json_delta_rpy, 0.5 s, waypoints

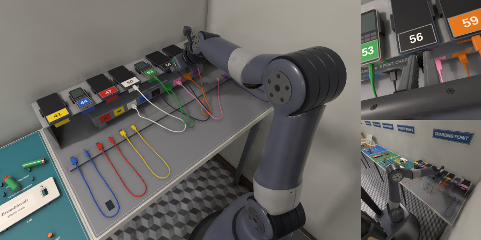R 615 -141 137, 72 -2 -69, -4 -100 0, 11. Base. Camera 59 309 597, 52 -44 -73, -66 -75 -2

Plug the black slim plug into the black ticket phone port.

{"arm": {"position": {"x": 4.1, "y": -0.7, "z": -0.5}, "rotation": {"roll": -0.1, "pitch": -0.8, "yaw": 0.0}, "grip": 0.00}}
